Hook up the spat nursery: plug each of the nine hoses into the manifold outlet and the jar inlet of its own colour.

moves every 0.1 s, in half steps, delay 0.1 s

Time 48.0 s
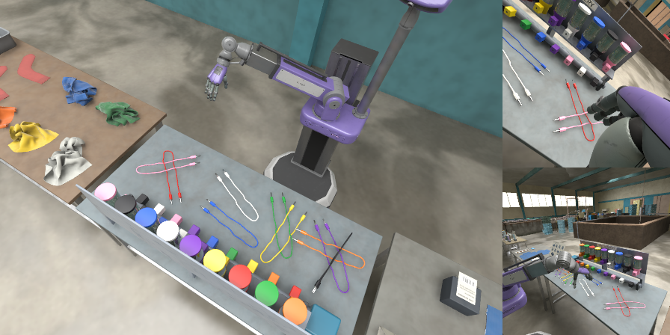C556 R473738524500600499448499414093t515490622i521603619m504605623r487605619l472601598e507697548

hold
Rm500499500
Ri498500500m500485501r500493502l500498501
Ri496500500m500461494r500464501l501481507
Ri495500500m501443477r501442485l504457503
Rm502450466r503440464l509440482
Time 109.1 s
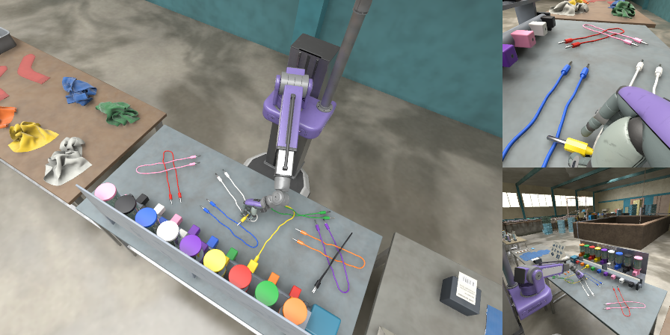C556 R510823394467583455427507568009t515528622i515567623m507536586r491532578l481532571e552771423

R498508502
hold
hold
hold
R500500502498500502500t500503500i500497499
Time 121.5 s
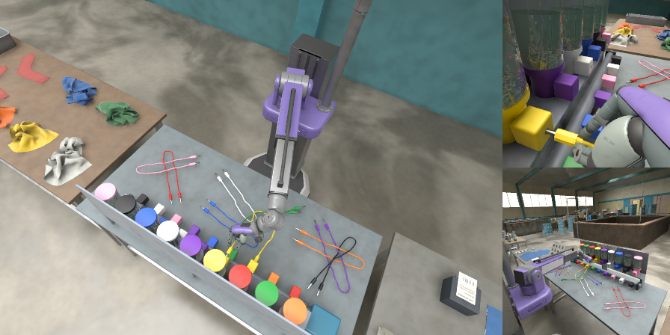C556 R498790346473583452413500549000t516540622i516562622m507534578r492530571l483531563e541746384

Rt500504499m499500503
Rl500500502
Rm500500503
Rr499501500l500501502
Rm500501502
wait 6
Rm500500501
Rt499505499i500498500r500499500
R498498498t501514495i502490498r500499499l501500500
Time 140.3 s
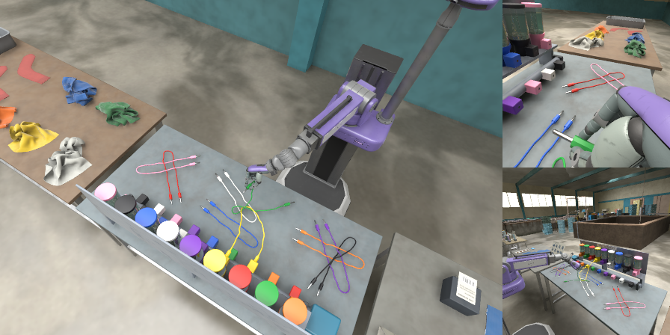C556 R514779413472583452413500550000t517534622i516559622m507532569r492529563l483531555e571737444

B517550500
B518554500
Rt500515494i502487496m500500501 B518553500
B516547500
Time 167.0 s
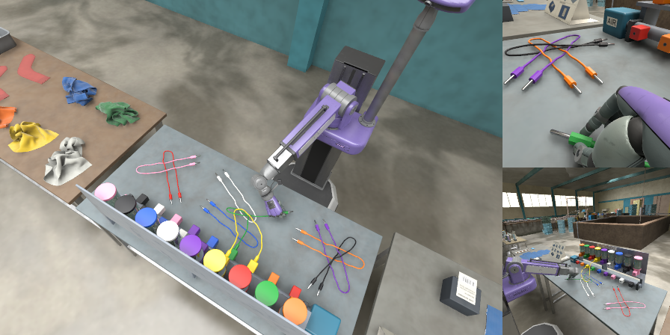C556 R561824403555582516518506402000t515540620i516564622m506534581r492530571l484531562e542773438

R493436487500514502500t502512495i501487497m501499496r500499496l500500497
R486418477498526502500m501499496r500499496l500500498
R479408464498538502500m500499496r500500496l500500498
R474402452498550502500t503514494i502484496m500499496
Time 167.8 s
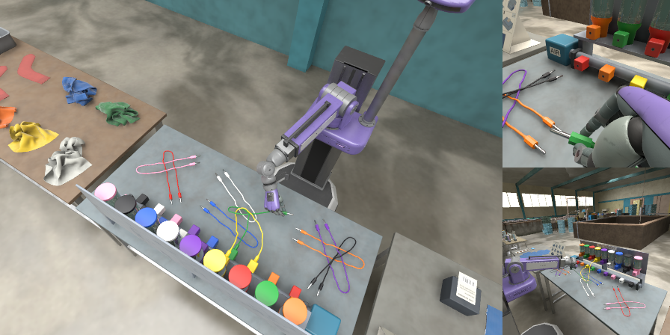C556 R554793388554583489472506404000t515540621i516564622m507532572r492528564l484531556e549747439

R481440420498572504500t506531482i506468486
R488454425498572504500t505530482
R496468431498574506500
R503478440500574506500t506530482
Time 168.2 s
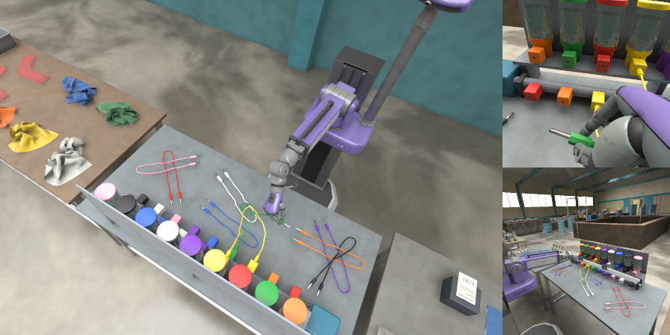C556 R549781372542584466431506428000t515540621i516563622m507532570r492529564l483531556e560737431

R510488447500572506500
R512494447500572506500
R512498447500572506500
R511498445502574504500
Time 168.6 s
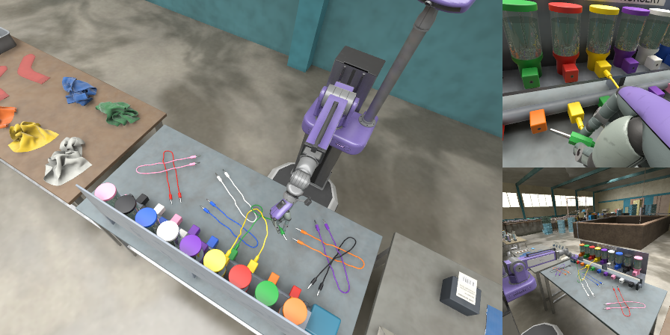C556 R550778360519585451405504470000t515540621i516564622m507532570r492529564l483531556e576735419

R509500441502574504500
R509502439502572504500
R506508430502564504500
R502514422504554504500
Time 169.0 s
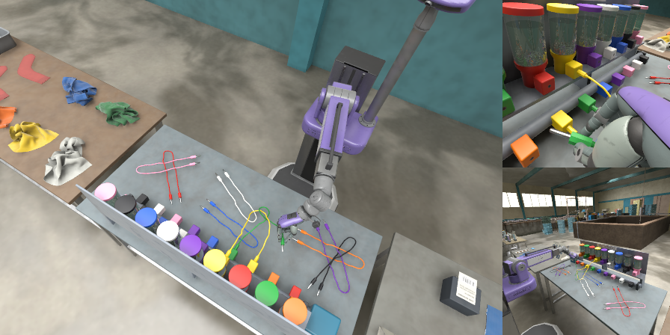C556 R551779348492586449402502519000t515541621i516564622m507532570r492529564l483531556e589735396

R495522413504542502500
R489528415502528500500
R482530424500516500500
R479528442t505526485i505471488
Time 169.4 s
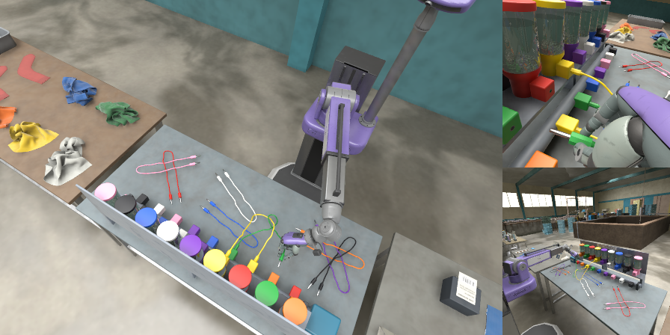C556 R549783332476586455412500547000t515541621i516564622m507532570r492529564l483531556e592739369

R481522460500502500500t504519491i503479493m500500499r500500498l501500500
R488516479t503511496i502487497
R493508489i502487497
Rt503512495
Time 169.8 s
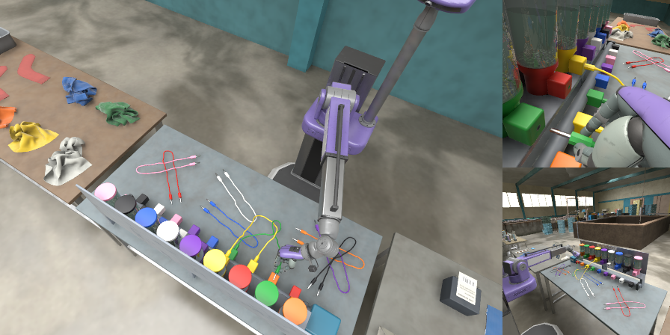C556 R546788323475586457413500550000t515540621i515564622m507532570r492529564l483531556e589744358

Rl500500501
hold
hold
hold
hold
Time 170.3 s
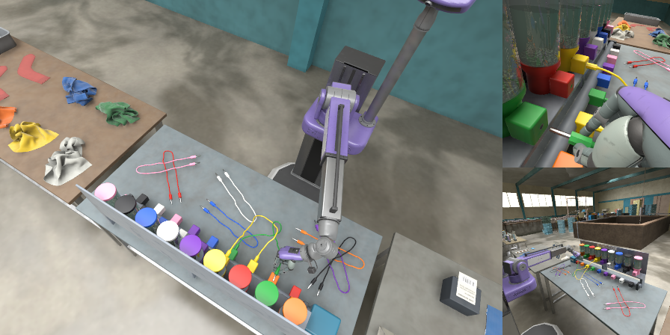C556 R545789322475586456413500550000t515540621i516564622m507532569r492529564l483531556e589744357

R498496504
hold
hold
R500496504
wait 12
R498496500502502498500
R496496496506504497500
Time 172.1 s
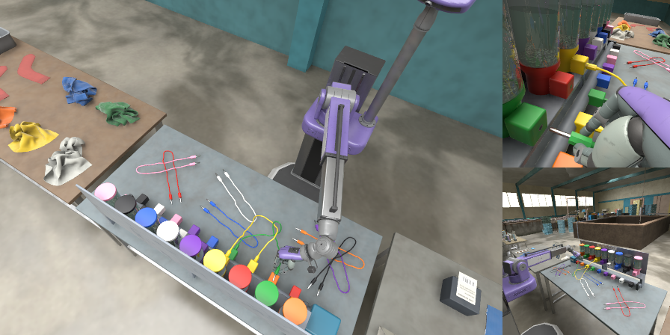C556 R545788322475586456413500550000t515540621i516564622m507532569r492529564l483531556e589744358

R497498494506506497500
R497498494506504497500
R497498494504504496500
R495496494504502496500
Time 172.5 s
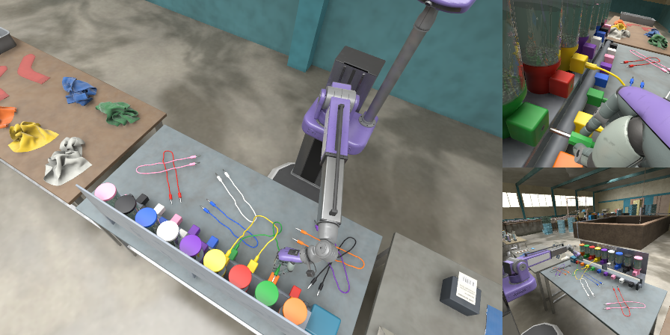C556 R545789321475589461415500552000t515540621i516564622m507532569r492529564l483531556e588743354

R495498494
R493498491
R491498489t504511495
R491496489
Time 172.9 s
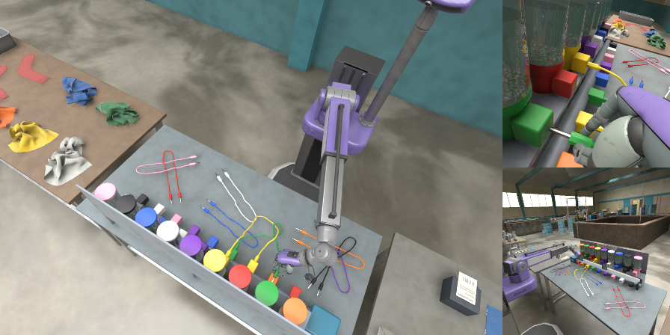C556 R544789319477590463415500553000t515540621i516564622m507532569r492529564l483531556e586743350

R495496494
Rt503512495i502486496
hold
hold
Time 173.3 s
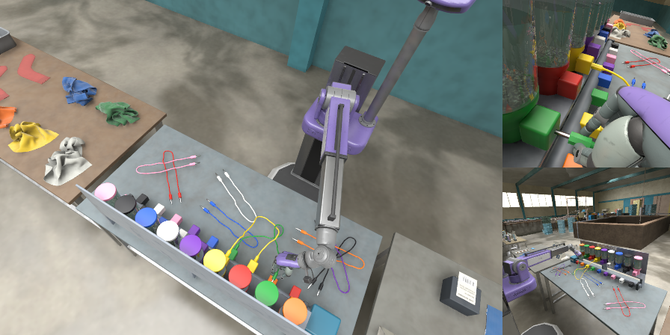C556 R543789317477590463415500553000t516539621i516564622m507532569r492529564l483531556e585743349

hold
R498498500500502500500t503515494i502483496
R496496496500506500500t503516494
R495496492500510500500i502482495
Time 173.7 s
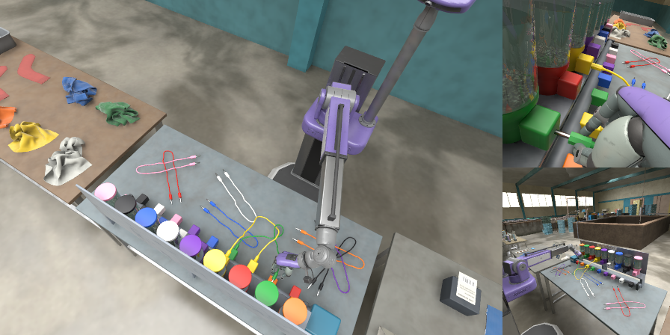C556 R543789317476590463416500553000t516539621i516564622m507532569r492529564l483531556e585743348

R495496488500512500500t504518492i502480494
R495498486500514500500t506522489i504475491
R495498486500514500500t507526486i505471489
R495498486498514500500t509529484i504466486
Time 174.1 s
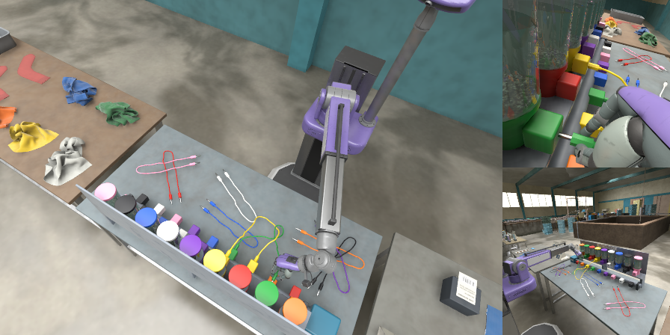C556 R542788315474590465420500560000t513540621i518564623m507532569r492529564l483531556e585743343

R497496488498510500500t509531481i502462482
R497496494500502500500t511534478i506459479
R496498498500494500500t513534478
R498498504500486500500i508459480
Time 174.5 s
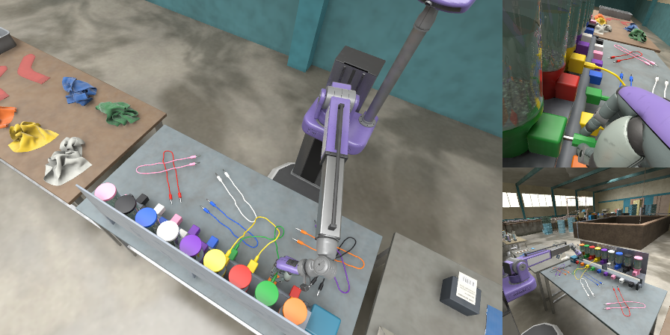C556 R541789314471590467424500566000t511542620i516564622m507532569r492529564l483531556e584743339

R501498508500482500500
R501498508
R500496506498494500500t512532480i508463483
R500496504t510526486i505469488
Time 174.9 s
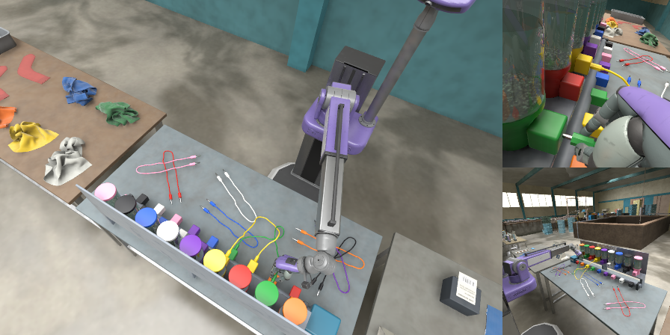C556 R542789314474590465419500558000t514541621i516564622m507532569r492529564l483531556e584743343

Rt511530482i507466485
Rt511533479i508462482
Rt510528484i506467487
Rt510521489i504476492
R500496504t509513494i502485496
R500498506t507509496i501489497
R501498508t505507498i500493499
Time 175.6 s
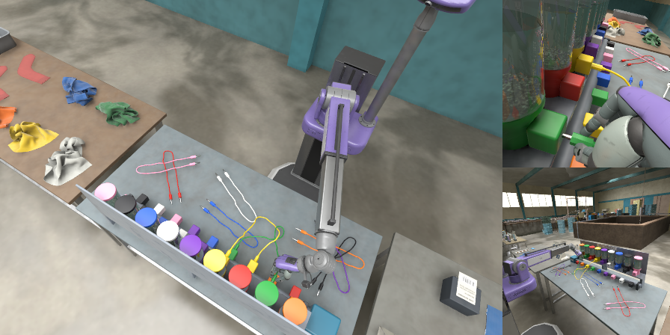C556 R542789314475590464418500558000t515540621i516564622m507532569r492529564l483531556e584743344

R503498514498498502500t503505498i500495499
R504500520494494503500t501504499i500497500m500500502r499500500l501500502
R504502524489492507500t499503499i500498500m500500504r499500501l501500504
R504502526487490507500t498503499i500499500m500501505r499500503l501500505
